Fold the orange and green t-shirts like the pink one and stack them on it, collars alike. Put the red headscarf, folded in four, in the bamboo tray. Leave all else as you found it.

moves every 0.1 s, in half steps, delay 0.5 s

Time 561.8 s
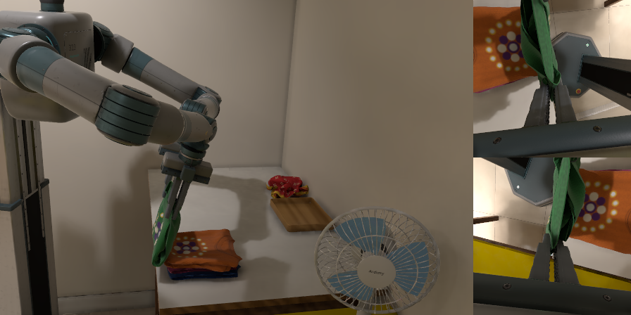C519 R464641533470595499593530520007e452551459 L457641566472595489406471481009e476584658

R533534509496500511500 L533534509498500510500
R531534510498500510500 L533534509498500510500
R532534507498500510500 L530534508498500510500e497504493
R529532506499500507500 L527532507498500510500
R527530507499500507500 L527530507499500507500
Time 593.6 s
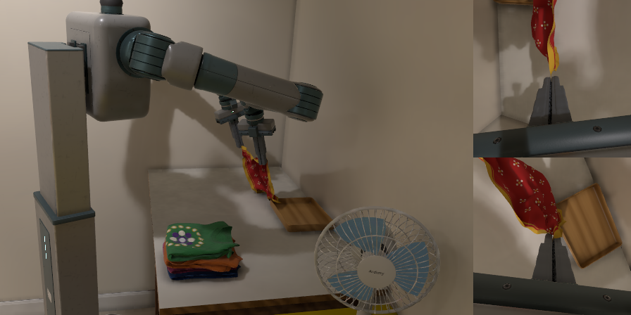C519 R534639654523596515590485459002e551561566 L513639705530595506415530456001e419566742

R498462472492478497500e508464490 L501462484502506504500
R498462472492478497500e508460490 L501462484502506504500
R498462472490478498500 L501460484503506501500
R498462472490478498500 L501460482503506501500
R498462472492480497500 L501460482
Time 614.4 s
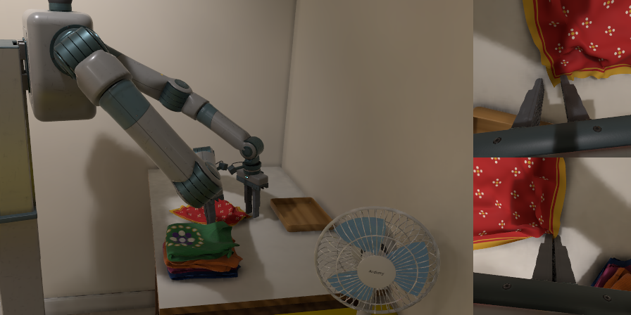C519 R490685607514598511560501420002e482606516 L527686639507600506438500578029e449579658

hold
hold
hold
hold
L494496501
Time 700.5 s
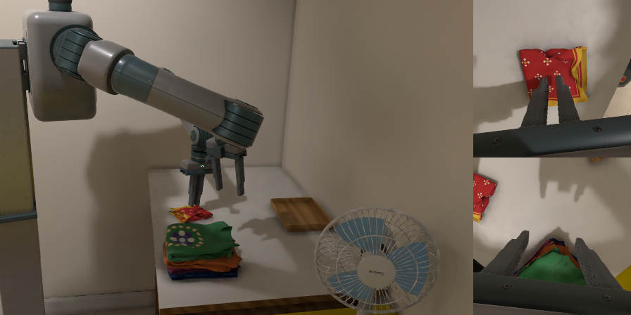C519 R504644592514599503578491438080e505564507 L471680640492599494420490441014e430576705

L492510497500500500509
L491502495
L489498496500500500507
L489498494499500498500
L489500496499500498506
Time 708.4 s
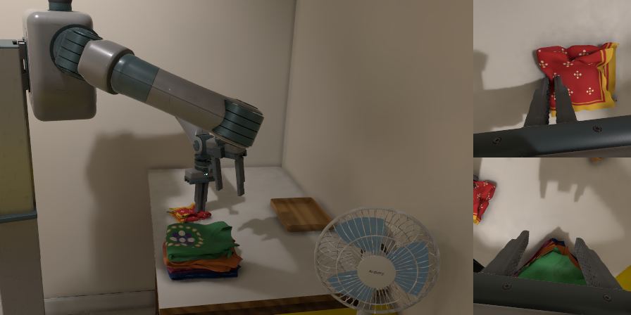C519 R504644592514599503578491438080e505564507 L476688644496600498418495443009e430580702

hold
hold
hold
hold
hold
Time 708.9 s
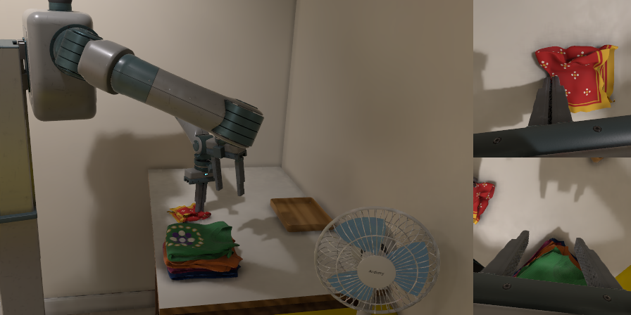C519 R504644592514599503578491438080e505564507 L476688644496600498418495443002e430580702

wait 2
L498488501499500498500
L499478503501500497500e503484507
L499472503502500495500e505478511
L499470503
L501470502503500497500
L502470504
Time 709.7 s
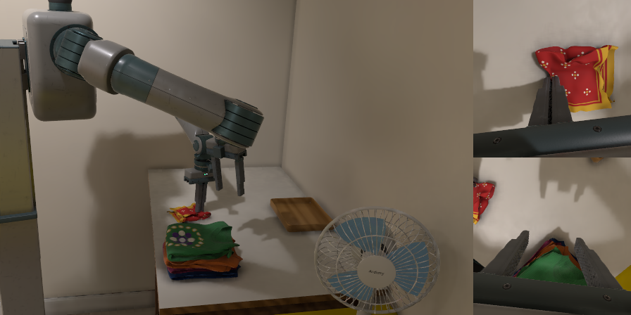C519 R504644592514599503578491438080e505564507 L476688644496600498418495443002e430579703

L504470505503500497500
L504468505
L503468503502502495500
L506466504502504495500
L509466505503504492500
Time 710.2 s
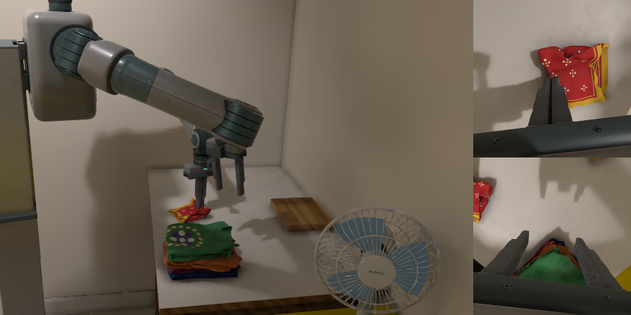C519 R504644592514599503578491438080e505564507 L477682645499600499418498443002e431575705

L512466508503504492500
L514466507503506492500
L519466507501506493500
L521464508501506493500
L523464507501506493500
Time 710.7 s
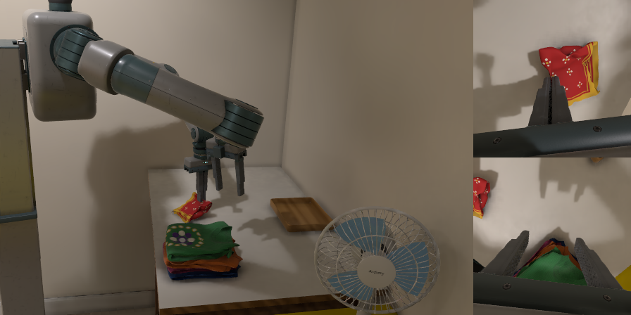C519 R504644592514599503578491438080e505564507 L478675646502600501417502444002e432571707

L526464508503506492500
L529464511503506492500
L532462512503506492500e510470502
L532462512503506492500
L534460513503506492500
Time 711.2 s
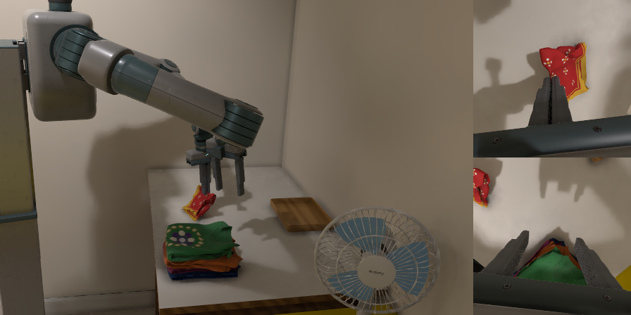C519 R504644592514599503578491438080e505564507 L482669647507600502415507448002e432567709

L536462512501506493500
L539460513501506493500
L542460514501506493500
L543460513502504490500
L542460514502504490500
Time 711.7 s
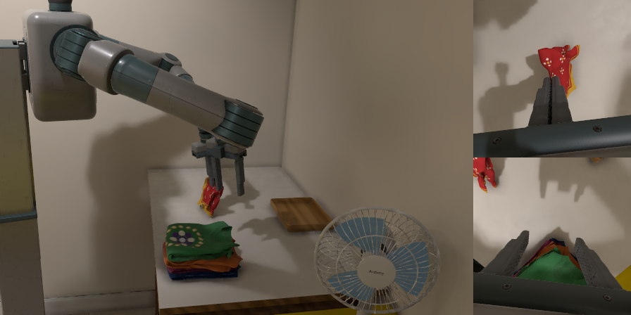C519 R504644592514599503578491438080e505564507 L490660650514599504413514452002e434560710

L529472511
L513484505501502497500
L501496502
hold
hold
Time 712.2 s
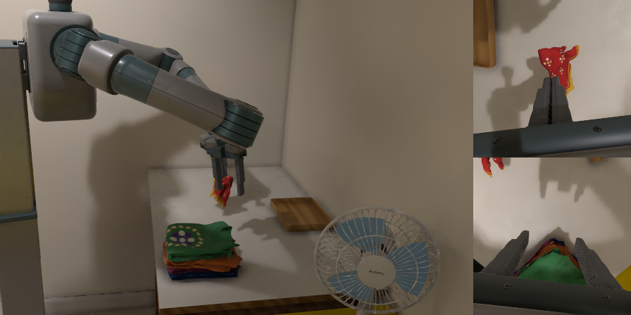C519 R504644592514599503578491438080e505564507 L500652652520598504412519456002e435555710

hold
hold
hold
hold
hold
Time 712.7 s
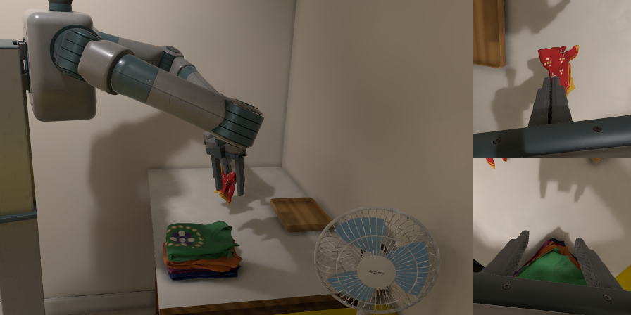C519 R504644592514599503578491438080e505564507 L502650653521598505412521457002e435554710

hold
hold
hold
hold
hold
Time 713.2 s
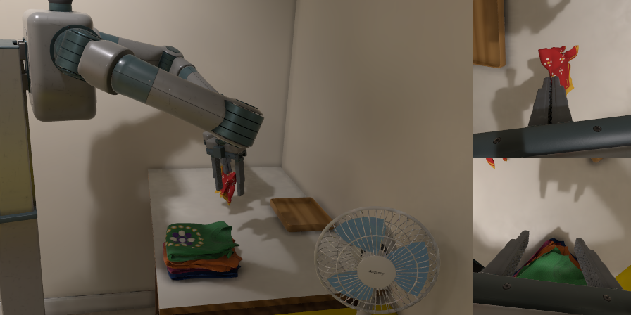C519 R504644592514599503578491438080e505564507 L502650653521598505412520457002e435554710

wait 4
B501500499
B506499495
B516498488
B528497480
B537496473
B543494468
B547493465
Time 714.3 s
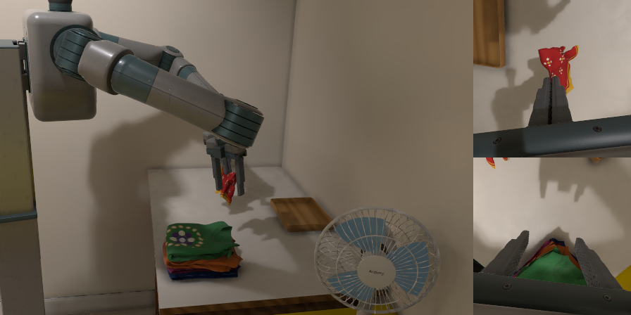C519 R504644592514599503578491438080e505564507 L502650653521598504412521457002e437554710

B547494465
B544494467
B538495471
B529496477
B519498485
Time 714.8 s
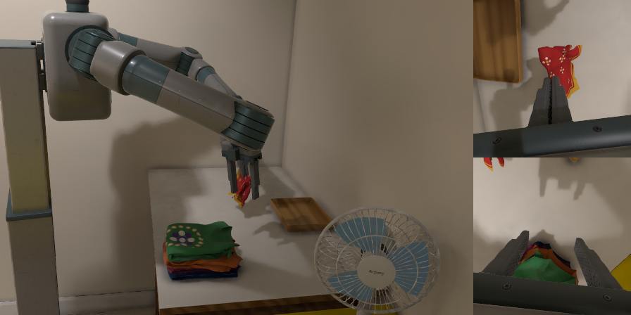C519 R521644585514599501572491431080e515564499 L524651646521598502409520465002e467554708

hold
hold
hold
B501500500
hold
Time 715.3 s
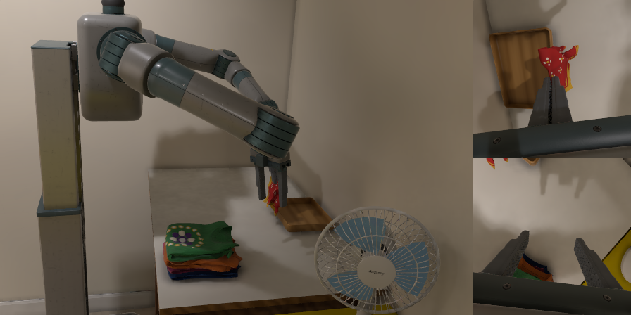C519 R540644574514599500565491424080e524564490 L549651635521598501405520474002e496554703

hold
hold
hold
hold
hold
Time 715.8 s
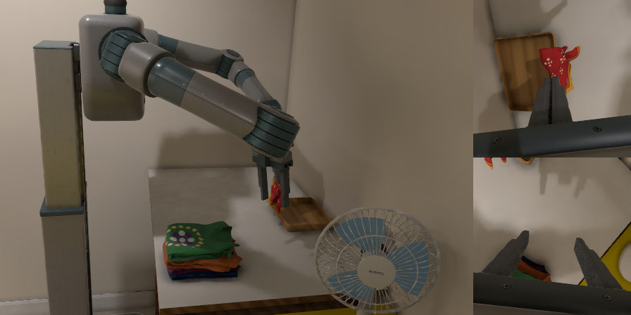C519 R540643574514599500564491424080e524564490 L549650634521598500405521475002e496554703

hold
hold
hold
hold
hold
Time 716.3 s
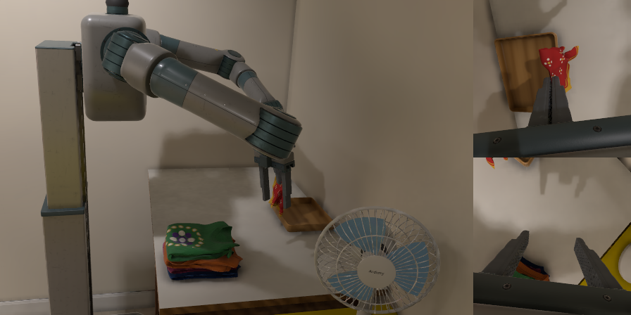C519 R540644574514599500564491424080e524564490 L550650634521598500405521475002e496554703

hold
hold
hold
L497506508502500499500
L496514515503502497500
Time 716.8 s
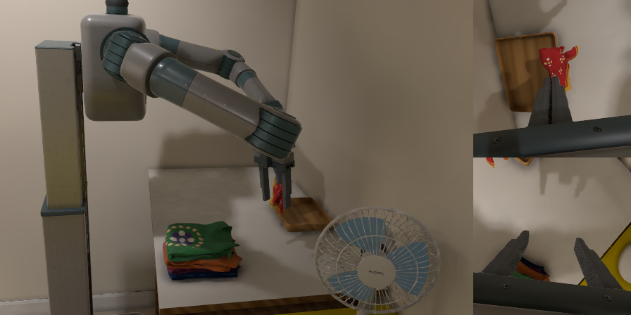C519 R541644574514599500564491424080e524564490 L550650634521598500405520475002e496554703

L497522521505502496500
L499522522505504496500
L502522523505502496500
L505520522505502496500
L506520519504502494500
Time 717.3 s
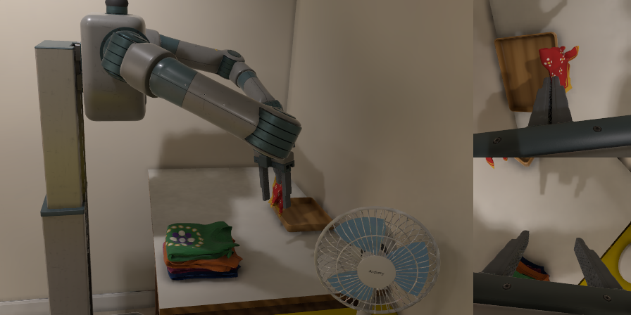C519 R541644574514599500564491424080e524564490 L550651635521598501405521475002e496554703

L507520516
L509520516503504497500
L511518515505504496500
L512518512504502494500
L516516510
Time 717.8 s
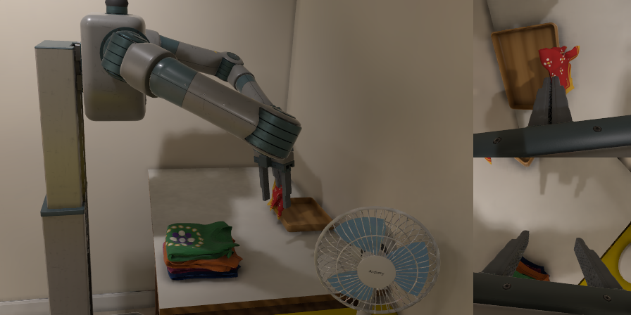C519 R541644574514599500564491424080e524564490 L551656639524597504406524478002e495557704

L520514511500500496500
L525512511500500496500
L528514509501500493500
L531514510
L531514510502500495500
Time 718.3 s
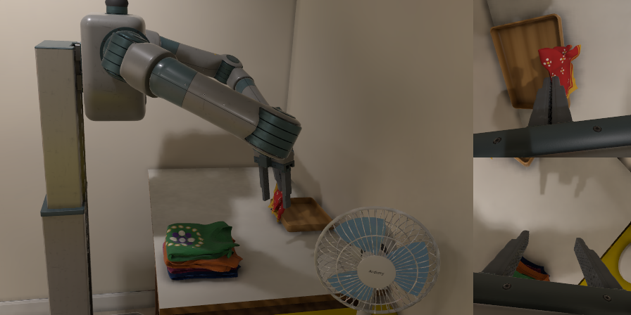C519 R541644574514599500564491424080e524564490 L554661642528596506406528480002e494560704

L533514509500500496500
L531514510499500494500
L530516508e505510482
L527518507500500496500
L526520508
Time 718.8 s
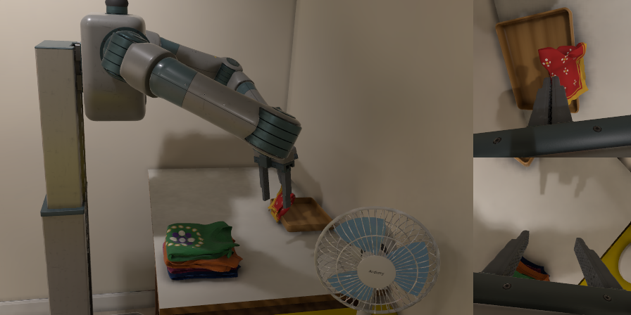C519 R541644574514599500564491424080e524564490 L560664644531595507407531480002e495562702

L525522506
L523522507
L522522505
L522522505
L520522506
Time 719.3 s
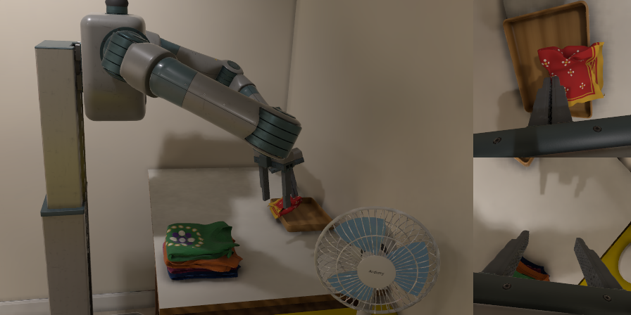C519 R541644574514599500564491424080e524564490 L567668646533594507408534480002e496565698

L518522505
L516520506
L515518504
L515518504
L513518505
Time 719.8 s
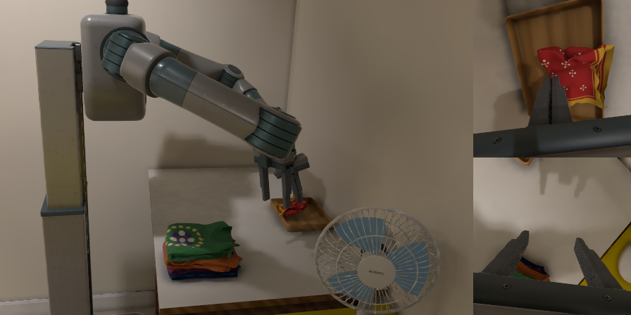C519 R541644574514599500564491424080e524564491 L573674647533594507408534480002e496569694

L512518503
L511516504
L511514504
L509514505
L508514503
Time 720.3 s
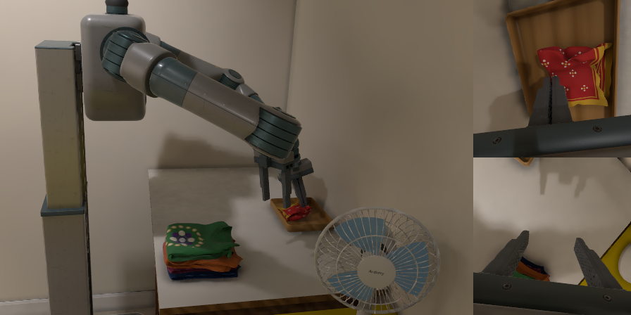C519 R541644574514599500564491424080e524564490 L577679648533594507408534480002e497572690

L506514504
hold
L501502502
hold
hold
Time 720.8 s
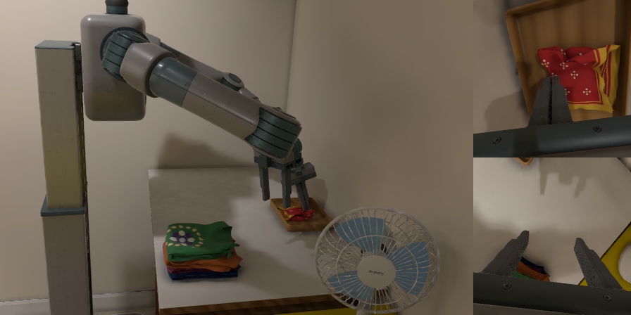C519 R541644574514599500564491424080e524564490 L580683649534594507408534480002e497575686

hold
hold
hold
hold
hold
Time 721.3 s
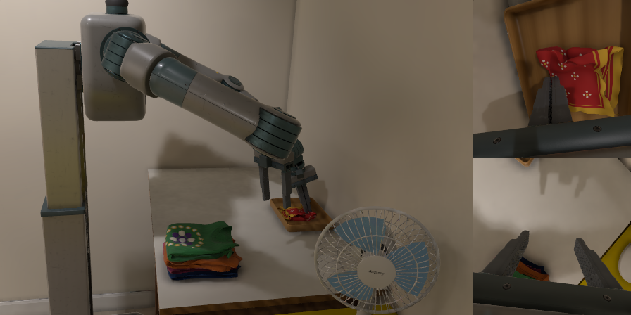C519 R541644574514599500564491424080e524564490 L581684649534594507408534480002e497577684

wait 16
L498498501
L503500501
L505500502
L505500502500500500510
L506498504500500500505
L506498504
L508498503
L508496503500500500508
L508496503
L508496503502500499504
L506496504
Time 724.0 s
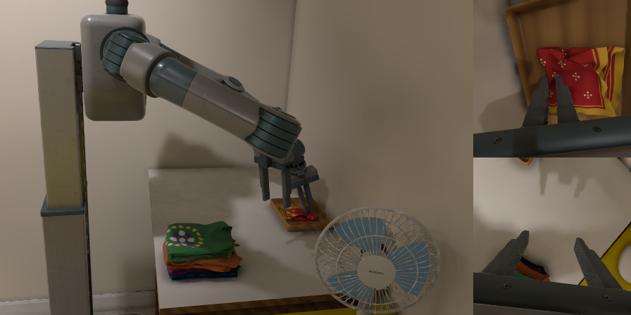C519 R541644574514599500564491424080e524564490 L583685650533594507408534480004e497577682

L505494502500500500504
L503494503
L501494502
L498490501501500497500
L496484502500500496500
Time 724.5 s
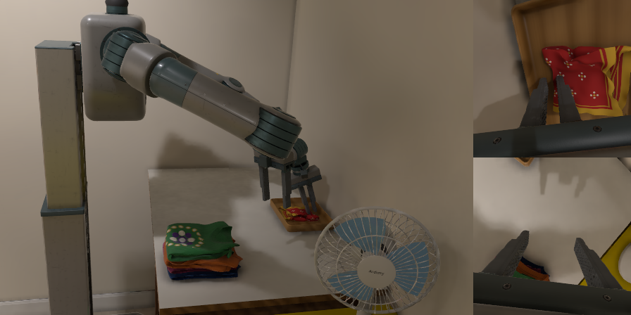C519 R541644574514599500564491424080e524564490 L585685650533594507408534480016e497578680

L494474501500500496500
L492468501500500496500e505476522
L492462501
L494460501500500496500
L491464500
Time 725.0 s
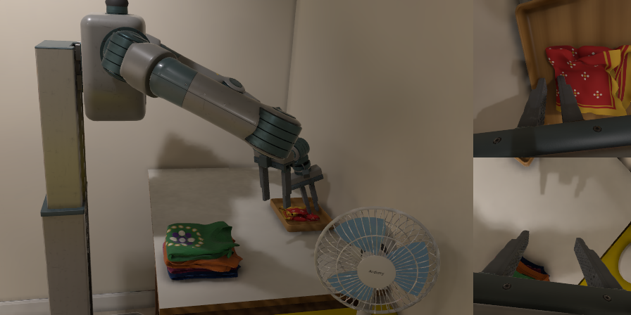C519 R541644574514599500564491424080e524564491 L586684650534594507408535480020e498577680

L489464501
L486466498
L484466499
L482466499
L479466498
